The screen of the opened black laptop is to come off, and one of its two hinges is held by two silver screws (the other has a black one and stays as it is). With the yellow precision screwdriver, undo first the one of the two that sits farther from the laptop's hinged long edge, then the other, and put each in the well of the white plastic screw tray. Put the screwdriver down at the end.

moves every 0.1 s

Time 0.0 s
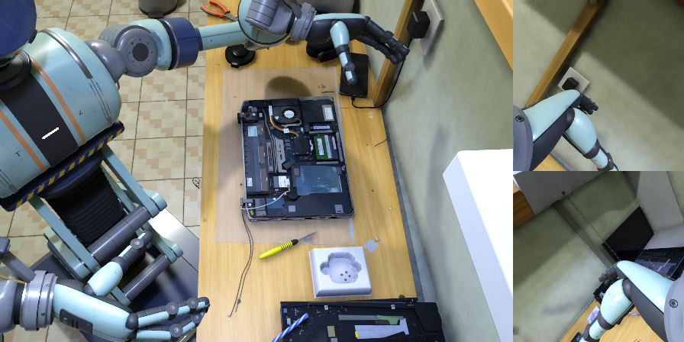C556 R473628296569532565567507426096t515488623i521606624m504606625r487607622e374672258 L553625388555530422418501443096t515512623i521394624m504394625r487393622e500669471

R499500501 L499500502
R499498501
R499497501
R499494501e502498502 Le501501495
R499492501e502496502
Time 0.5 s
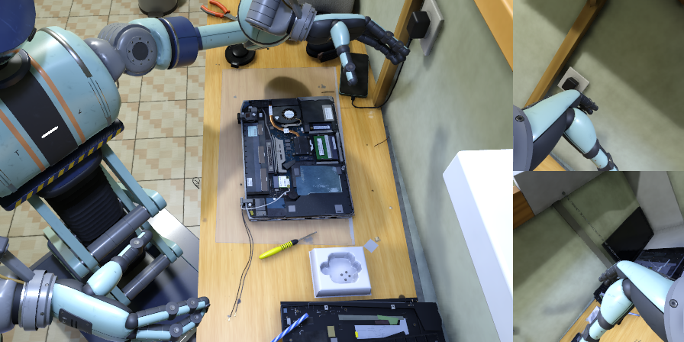C556 R473626296569531565567507426096t515488623i521606624m504606625r487607622e374671258 L553625388555530422418501443096t515512623i521394624m504394625r487393622e500669470

R498490502e502494501 Le499500497
R498490502e502494501 L498502502e499499498
R499487501e502490501 Le498498498
R499486501e502489502 Le497498497
R499483501e502487502 L499500501e496497497
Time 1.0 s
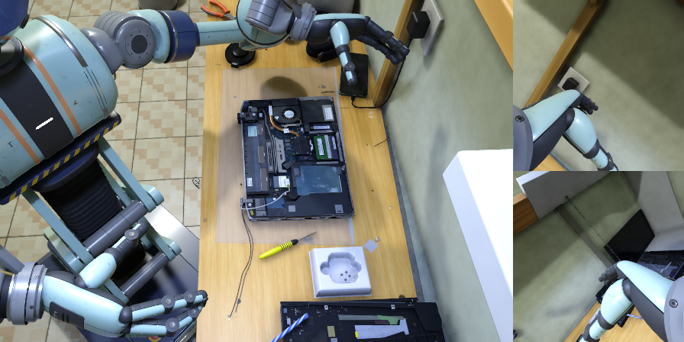C556 R473620296569532565567507426096t515488623i521606624m504606625r487607622e374665258 L553625388555530422418501443096t515512623i521394624m504394625r487393622e497669470

R499482501e502486502 Le495497497
R499481501e502485502 Le494496498
R499480502e502484502 Le493496498
R498479502e502483501 Le493495498
R498478501e503482501 Le493494498
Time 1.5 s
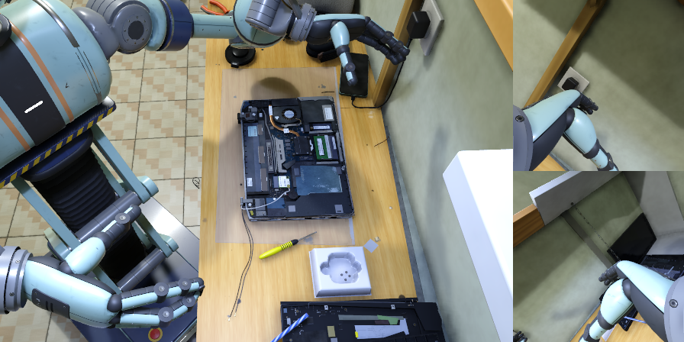C556 R473609296569532565567507426096t515488623i521606624m504606625r487607622e374655258 L553625388555530422418502443096t515512623i521394624m504394625r487393622e492668470

R499478501e503482501 L499500501e493494497
R499477501e503481502 L499499501e492493497
R499477501e503481502 Le491492498
R499477502e503481502 Le491491498
R499478502e503481502 L499499501499501500500e491491497
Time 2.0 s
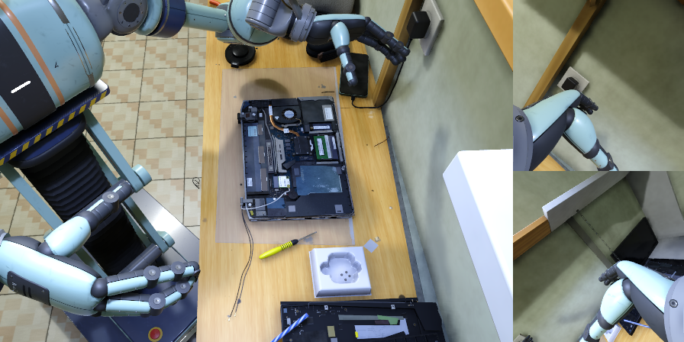C556 R473597296569532565567507426096t515488623i521606624m504606625r487607622e374642258 L553625388555530422418502443096t515512623i521394624m504394625r487393622e484666471

R498478501e502482502 Le492491496
R498479501e502483502 Le493490496
R499480501e502483502 Le493490496
R499481502e502484502 Le493489495
R499482502e502485502 L499499502e494489495
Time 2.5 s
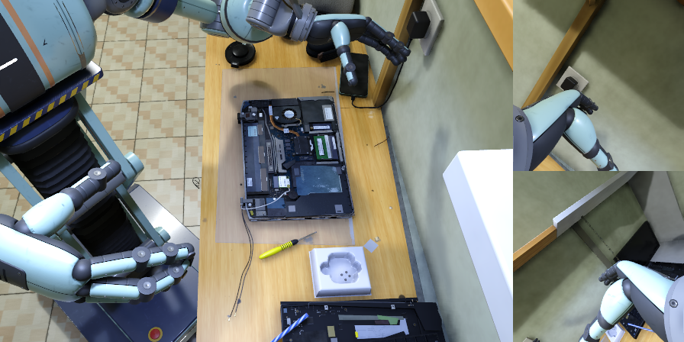C556 R473586296569532565567507426096t515488623i521606624m504606625r487607622e374631258 L553625388554530421417501444096t515512623i521394624m504394625r487393622e476661472

R498483501e502487502 Le497490494
R498486501e502490502 Le499492494
R499488501e503492502 Le501493494
R499489501e503493502 L499499501e503494493
R499491502e503495502 Le505495493
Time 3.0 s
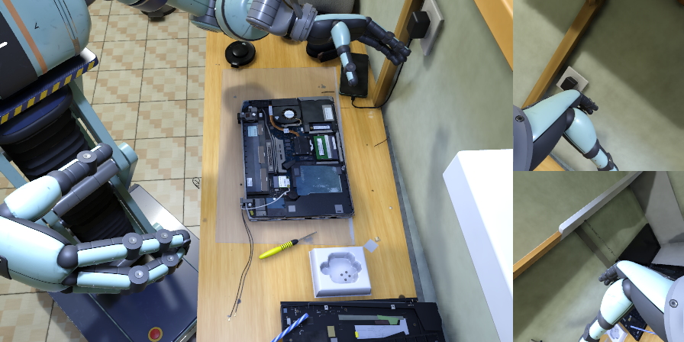C556 R473579296569532565567507426096t515488623i521606624m504606625r487607622e373624258 L553625388554530422418502443096t515512623i521394624m504394625r487393622e471657472

R499493502e504498502
R499495501e504500502 L499499502
Re503500501
hold
hold
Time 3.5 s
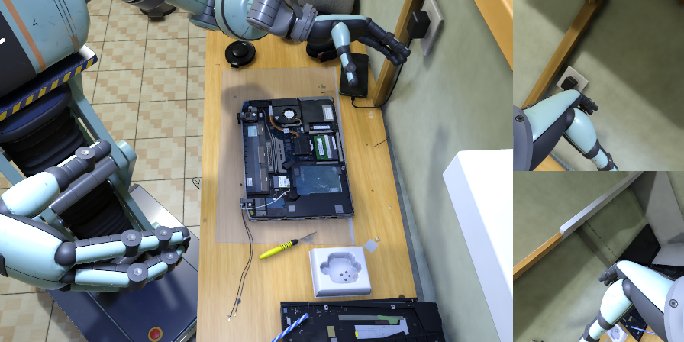C556 R473578296569532565567507426096t515488623i521606624m504606625r487607622e373622258 L553625388554530422418501443096t515512623i521394624m504394625r487393622e469656473

hold
hold
R498498502
Li499500500m500507500r500502500
Li497500500m500533494r500520501
